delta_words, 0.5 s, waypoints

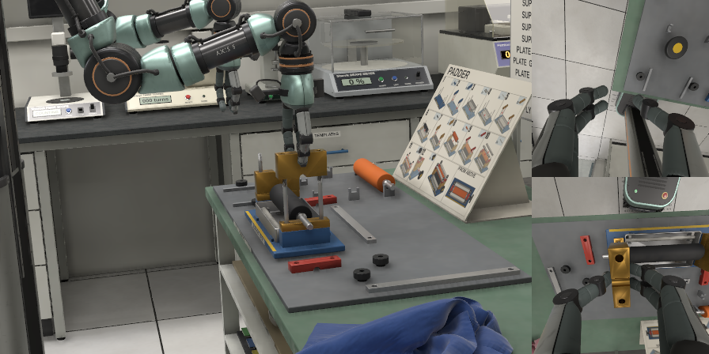R 43 324 1525, 0 100 3, -20 -3 98, 18, tips 0 -18 145, 12 17 146, -12 17 146. L -101 315 2098, 0 100 0, 35 0 -94, 34, tips 0 26 145, 12 -25 147, -12 -25 146. Base. Camera 1332, -1 23 97, 100 5 0

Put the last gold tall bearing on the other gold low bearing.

R left 1 down 4 tipaway 0 close 15t500526486i500477490m500477490 L left 2t500500500i500500500m500500500
